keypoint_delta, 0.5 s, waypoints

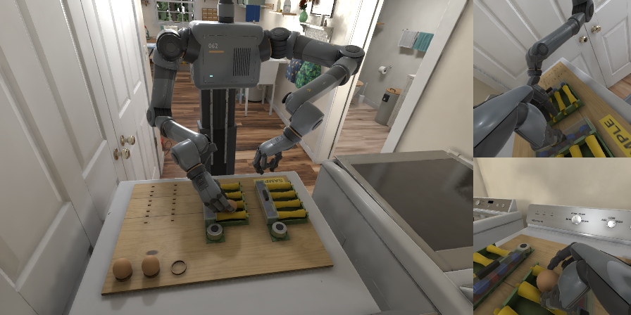R -2 563 568, 56 82 11, 24 -4 -97, 27, tips 17 17 123, 26 75 125, 6 44 71, -13 40 64. L 127 477 662, -2 100 -2, 98 2 21, 24, tips 17 -26 124, 25 -67 125, 6 -67 124, -13 -41 66. Base. Camera 1546, 3 55 83, 100 -5 0

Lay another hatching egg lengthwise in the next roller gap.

R503463494454528485460523476t500496500i500505500m500500503r500500503 L500500500496500499504500501t500500500i500500500m500500499r500500500 B500500500
